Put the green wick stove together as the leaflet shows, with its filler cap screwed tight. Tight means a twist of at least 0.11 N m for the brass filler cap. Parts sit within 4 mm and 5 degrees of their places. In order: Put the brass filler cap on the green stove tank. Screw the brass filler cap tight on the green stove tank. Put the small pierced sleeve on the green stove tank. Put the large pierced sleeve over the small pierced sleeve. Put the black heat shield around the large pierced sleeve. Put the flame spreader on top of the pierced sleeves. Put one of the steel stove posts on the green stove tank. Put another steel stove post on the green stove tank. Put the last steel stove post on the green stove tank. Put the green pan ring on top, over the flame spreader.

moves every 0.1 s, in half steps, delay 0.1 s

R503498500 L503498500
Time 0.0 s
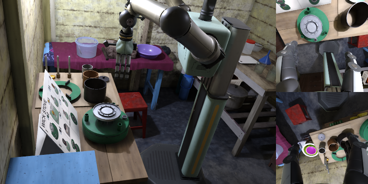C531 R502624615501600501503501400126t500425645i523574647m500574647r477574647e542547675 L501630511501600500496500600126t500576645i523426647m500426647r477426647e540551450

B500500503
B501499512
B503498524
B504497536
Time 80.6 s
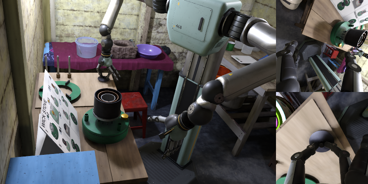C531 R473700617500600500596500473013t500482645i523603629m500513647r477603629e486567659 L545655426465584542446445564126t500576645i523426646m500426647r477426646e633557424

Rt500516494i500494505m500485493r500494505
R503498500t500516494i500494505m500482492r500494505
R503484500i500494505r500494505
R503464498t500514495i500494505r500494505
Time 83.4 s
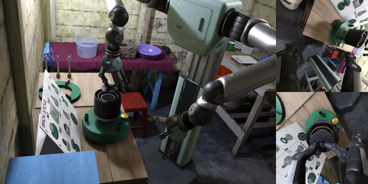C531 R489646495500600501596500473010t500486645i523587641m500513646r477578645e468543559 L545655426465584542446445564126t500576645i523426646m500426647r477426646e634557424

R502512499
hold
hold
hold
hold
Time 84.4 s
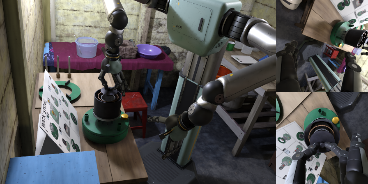C531 R488647495500600500596500473010t500486645i523587641m500513646r477578645e468544558 L545655426465584542446445564126t500576645i523426646m500426647r477426646e633557424

R500512503
R498526501
R498530504
R500524503501500502500
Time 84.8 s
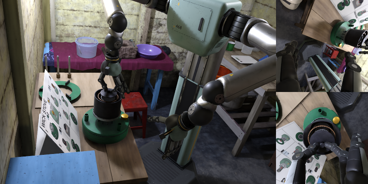C531 R488652495500600501596500473010t500486645i523587641m500513646r477578645e467547557 L545655426465584542446445564126t500576645i523426646m500426647r477426646e633557424

R500518503
R502516503500500500500
R502512503
R500508503
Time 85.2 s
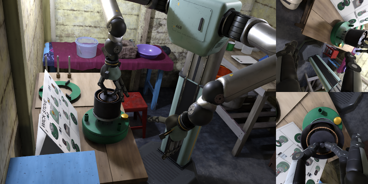C531 R488656495499600501596501473010t500486645i523587641m500513646r477578645e468550556 L545655426465584542446445564126t500576645i523426646m500426647r477426646e634557424

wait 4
R500502503t500506497i500501499m500490496
Rt500499500i500501500m500499500
Rm500501500
Ri500501499
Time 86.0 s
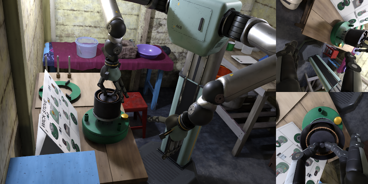C531 R488656494499600501596501473012t500484645i523586642m500514646r477578645e468550556 L545655426465584542446445564126t500576645i523426646m500426647r477426646e633557424

Rt500499500m500501500
Rt500498500m500501500r500502499
Rt500494500i500503499m500505500r500503499
Rt500491499i500509494m500508500r500514493
Rt500491500i500511492m500509501r500517491
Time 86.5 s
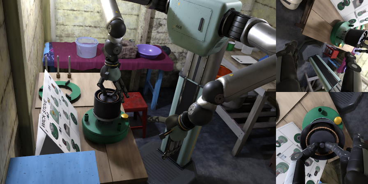C531 R488656494499600501596501473019t500481645i523590639m500518646r477582643e468550556 L545655426465584542446445564126t500576645i523426646m500426647r477426646e633557424

R501500504t500492500i500510492m500508501r500516490
Rt500498500m500507501r500511491
Rt500501500i500507494
R500490503t500503500i500507494r500503497
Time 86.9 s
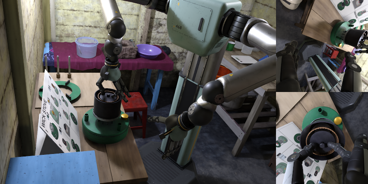C531 R488657495499600501596501473032t500475645i523597634m500524646r477596635e467550556 L545655426465584542446445564126t500576645i523426646m500426647r477426646e633557424

R500476503m500502501r500504497
R496460511500504500500m500497500e500474510
R485454527500510500500i500502498m500495500e492470529
R473458549500518500500r500504496e481476556
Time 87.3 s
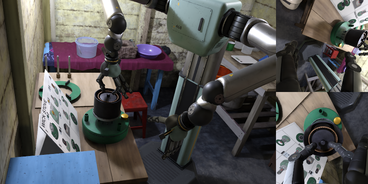C531 R487650497499600501595501469029t500477645i523603629m500524647r477598633e467545560 L545655426465584542446445564126t500576645i523426646m500426647r477426646e633557424

R459468573499524498500r500504496e475488575
R445478592499532498500e471494599
R439488604500540500500m500499500e476500605
R436494609500548500500e483506610
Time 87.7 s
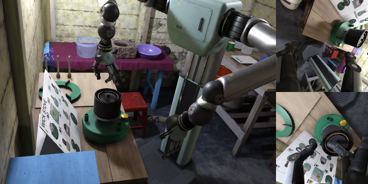C531 R475644515500600500585500448026t500477645i523603629m500521647r477598633e461543581 L545655426465584542446445564126t500576645i523426646m500426647r477426646e633557424

R436498609500552500500
R436500609500556500500
R435504612502558499500
R434506610500560500500e513518604
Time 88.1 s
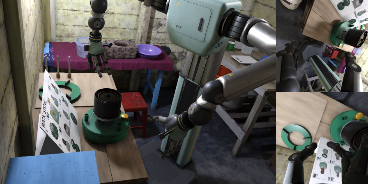C531 R461645538501600500556500417026t500477645i523603629m500521647r477598633e460548607 L545655426465584542446445564126t500576645i523426646m500426647r477426646e633557424

R436508609501562502500
R437508608501562502500
R436510609500562500500
R436512609500562500500
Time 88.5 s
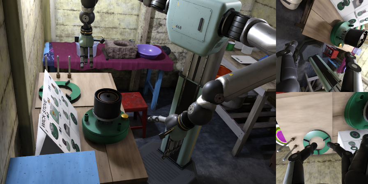C531 R447647562500600500513500401026t500477645i523603629m500521647r477598633e465553629 L545655426465584542446445564126t500576645i523426646m500426647r477426646e633558424

R436514609501560502500
R437516608501556502500
R439516607501554502500
R442516601501548502500
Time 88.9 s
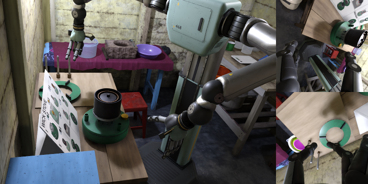C531 R432651585500600500470500405026t500477645i523603629m500521647r477598633e472560643 L545655426465584542446445564126t500576645i523426646m500426647r477426646e633558424

R448516592501540502500
R455516582501532502500
R460516569501526502500
R467516559501520502500
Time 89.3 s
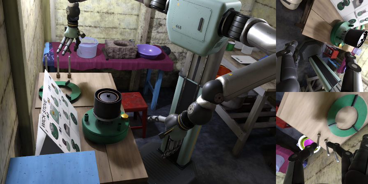C531 R421655603500600500446500416026t500477645i523603629m500521647r477598633e475563648 L545655426465584542446445564126t500576645i523426646m500426647r477426646e633558424

R475514545501514502500
R480512533501510502500
R489512521500508500500
R497508512
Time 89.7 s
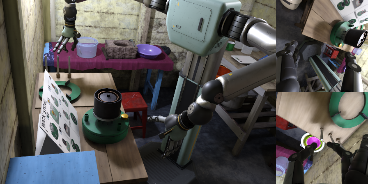C531 R416658611500600500439501421026t500477645i523603629m500521647r477598633e475563648 L545655426465584542446445564126t500576645i523426646m500426647r477426646e633558424

R501502504
hold
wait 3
R503498498
R505498496
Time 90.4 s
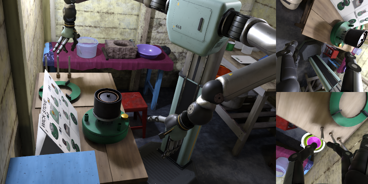C531 R416659611500600500438501421026t500477645i523603629m500521647r477598633e475563648 L545655426465584542446445564126t500576645i523426646m500426647r477426646e633558424

hold
hold
hold
R503514500
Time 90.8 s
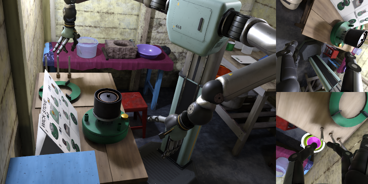C531 R417659611500600500439501421026t500477645i523603629m500521647r477598633e475563648 L545655426465584542446445564126t500576645i523426646m500426647r477426646e633558424

R501532502500502503500
R501542502
R503544500
R503536500
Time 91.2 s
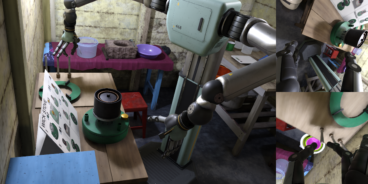C531 R416668611499600500438500422026t500477645i523603629m500521647r477598633e474564646 L545655426465584542446445564126t500576645i523426646m500426647r477426646e633558424

R503524500
R503512500
hold
hold
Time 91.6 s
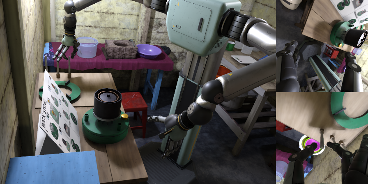C531 R416671611499600500438500422026t500477645i523603629m500521647r477598633e473565645 L545655426465584542446445564126t500576645i523426646m500426647r477426646e633558424

hold
Rt500503500m500496500
Rt500505500m500495500
Rm500495500
Rt500505500m500495500
Rt500505500m500495500
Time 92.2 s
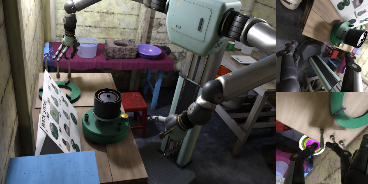C531 R416671611499600500438500422017t500481645i523603629m500516647r477598633e473565645 L545655426465584542446445564126t500576645i523426646m500426647r477426646e633558424

Rt500505500m500495500
Rt500505500m500495500
Rt500505500m500494500
Rt500502499i500499501m500495498
Rt500507497i500495504m500487494r500502499
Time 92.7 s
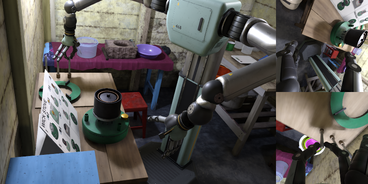C531 R416671611499600500438500422008t500486645i523603629m500512648r477598633e473565645 L545655426465584542446445564126t500576645i523426646m500426647r477426646e633558424

Rt500512494i500494505m500480489r500498501
Rt500513494i500494505m500480490r500495504
R503488500t500514494i500494505m500479490r500494505
R503472500i500494505r500493505
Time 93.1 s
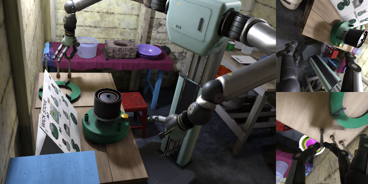C531 R416671611499600500438500422006t500487645i523597634m500510646r477596635e473565645 L545655426465584542446445564126t500576645i523426646m500426647r477426646e633558424

R504454499i500493505r500493505
R505440493i500493505r500495503
R513436474
R524440443i500495503
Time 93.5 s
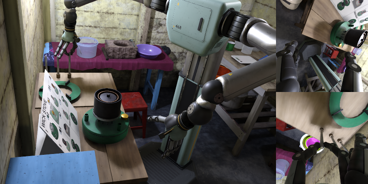C531 R417661610499600500438499422006t500487645i523590639m500511646r477586642e475564648 L545655426465584542446445564126t500576645i523426646m500426647r477426646e633558424

R534448414
R541458397500500497500
R543464387i500497501
R546470384e465474443
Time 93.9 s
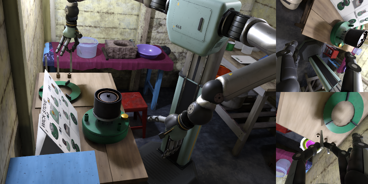C531 R424651591499600500438500422006t500487645i523585642m500511646r477584643e471561641 L545655426465584542446445564126t500576645i523426646m500426647r477426646e633558424

R548476383i500497502r500505497
R548478383i500495502e463472424
R548482383499502498500e466468418
R545480383i500498501e469466412
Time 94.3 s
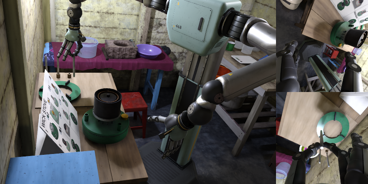C531 R434646565500600501438500422006t500487645i523581644m500511646r477587641e463555626 L545655426465584542446445564126t500576645i523426646m500426647r477426646e633557424

R546484384i500498501e474460403
R546486384e479466399
R546486384e484478393
R548490383e490486391
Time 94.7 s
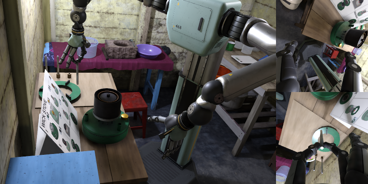C531 R444643540500600501437500422006t500487645i523578645m500511646r477589640e459548605 L545655426465584542446445564126t500576645i523426646m500426647r477426646e633557424

R546492384498502501500e498488387
R546492384e508480384
R544494391e515482386
R539496401e518496397
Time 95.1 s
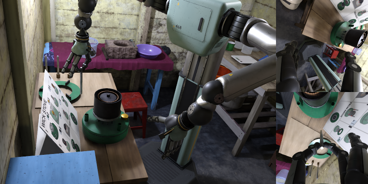C531 R454642514499600501436500423006t500487645i523578645m500511646r477589640e461544580 L545655426465584542446445564126t500576645i523426646m500426647r477426646e633557424

R534500414499500498500e521502410
R531502427
R526504439
R520506451
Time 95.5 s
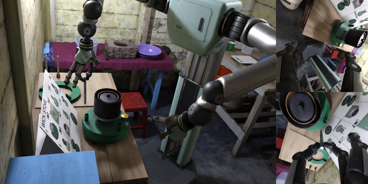C531 R461642496500600501436500423006t500487645i523578645m500511646r477589640e465545563 L545655426465584542446445564126t500576645i523426646m500426647r477426646e634557424

R514506463
R510508477
R505508491
hold
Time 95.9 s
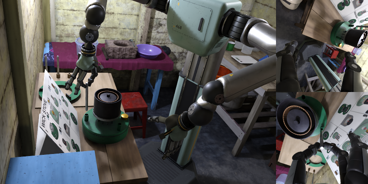C531 R464645488500600501436500423006t500487645i523578645m500511646r477589640e468547557 L545655426465584542446445564126t500576645i523426646m500426647r477426646e634557424

R500498503
hold
hold
hold
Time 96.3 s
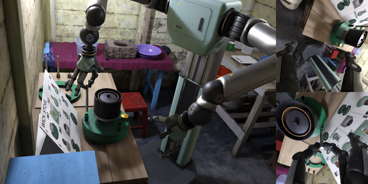C531 R464645488500600500436500423006t500487645i523578645m500511646r477589640e468547557 L545655426465584542446445564126t500576645i523426646m500426647r477426646e634557424

hold
R498500507
hold
hold
hold
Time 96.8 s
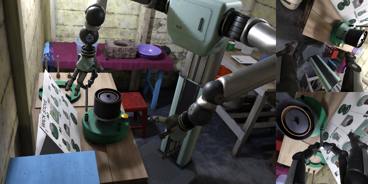C531 R464645488500600500436500423006t500487645i523578645m500511646r477589640e467547558 L545655426465584542446445564126t500576645i523426646m500426647r477426646e634557424

R507506502500500503500
R511514501498500504500
R510516503497500502500
R502514503
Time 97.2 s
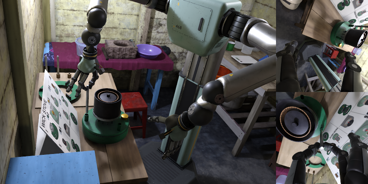C531 R465647488498600499436498423006t500487645i523578645m500511646r477589640e467548558 L545655426465584542446445564126t500576645i523426646m500426647r477426646e634557424

R501514504
R500514503
R500516503
R500520503
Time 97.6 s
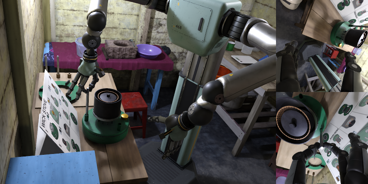C531 R465651488498600499436498423006t500487645i523578645m500511646r477589640e467550557 L545655426465584542446445564126t500576645i523426646m500426647r477426646e634557424

R502524503
R502526503e504514486
R500522503e506510485
R500518503
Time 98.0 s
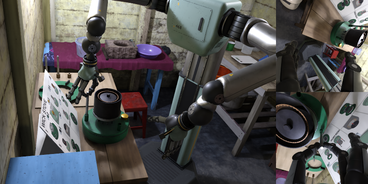C531 R465657488498600499436498423006t500487645i523578645m500511646r477589640e467553556 L545655426465584542446445564126t500576645i523426646m500426647r477426646e634557424

R501510504
hold
hold
hold
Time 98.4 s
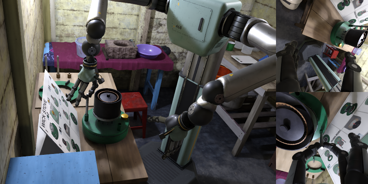C531 R465658488498600499436498423007t500487645i523578645m500511647r477589640e467554556 L545655426465584542446445564126t500576645i523426646m500426647r477426646e634557424

Rt500507497m500489496
Rt500499500m500499500
Rm500501500
Rt500499500
Rt500499500m500501500
Rt500499500
Rt500495500i500502499m500505500r500501499
Rt500491500i500513493m500510499r500507495
Rt500493500i500516491m500508499r500509493
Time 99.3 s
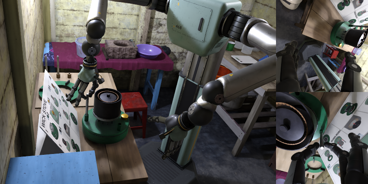C531 R465658488498600499436498423017t500482645i523580644m500516647r477588640e467554556 L545655426465584542446445564126t500576645i523426646m500426647r477426646e634557424

Rt500496500i500516491m500505500r500508494
Ri500512491
Ri500509493r500504497
R501490502i500507494r500510492
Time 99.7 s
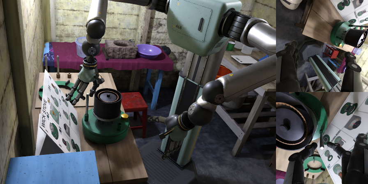C531 R465658488498600499436498423026t500478645i523596635m500521647r477594637e467554556 L545655426465584542446445564126t500576645i523426646m500426647r477426646e634557424

R501474502i500507494
R497458510i500504496
R492446519500496500500
R481448540500492500500
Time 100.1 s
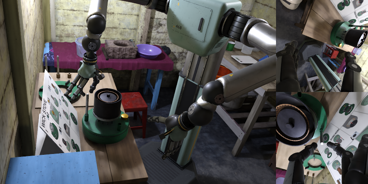C531 R464650490498600499437498422026t500478645i523602630m500521647r477601631e466549559 L545655426465584542446445564126t500576645i523426646m500426647r477426646e634557424

R465460568500488500500
R452476594500484500500e478476581
R443486609502478499500e479482590
R441492613502476499500e483492592
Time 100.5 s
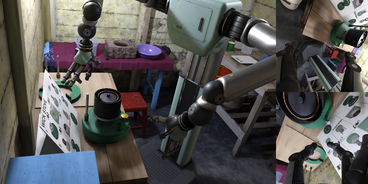C531 R454644507498600499447498415026t500478645i523602629m500521647r477601630e461544577 L545655426465584542446445564126t500576645i523426646m500426647r477426646e633557424

R441496613500474500500e489496593
R441500613500470500500e495498591
R441504613503470500500
R441506613503468500500
